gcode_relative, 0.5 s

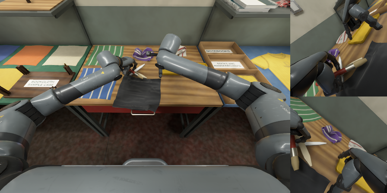R 641 -92 853, -9 1 -100, 99 -8 -9, 71, tips 17 -13 122, 29 105 124, 6 44 75, -13 40 67. L 659 86 821, 18 -11 -98, -84 50 -21, 5, tips 17 -30 108, 25 -59 109, 6 -44 65, -13 -42 58. Base. Head 0 55. Camera 122 0 1305, 57 0 -82, 0 -100 0

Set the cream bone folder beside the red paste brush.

T1 G91 G1 X2.7 Y9.0 Z0.4 A0.0 B-0.9 C-2.9 S61.5
T1 M100 (thumb) 0.1 5.6 1.3
T1 M100 (index) -0.4 -4.9 0.4
T2 G91 G1 X-7.8 Y28.9 Z14.4 A1.0 B2.2 C4.1 S0.0
